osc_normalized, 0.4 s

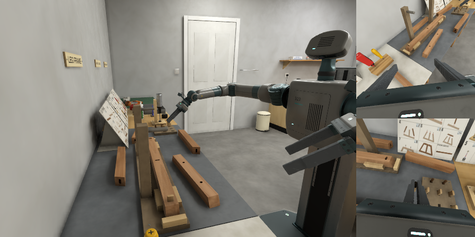R 652 -661 128, 73 -1 -68, -1 -100 0, 9. L 535 325 282, 56 -52 -64, -71 -70 -6, 128. Base. Camera 935 692 514, -25 -93 -26, -97 26 -1

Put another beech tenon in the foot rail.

[0.212, 0.570, 0.032, 0.000, 0.000, 0.000, 1.00, 0.000, 0.000, 0.000, 0.000, 0.000, 0.000, -1.00, 0.000, 0.000, 0.000]
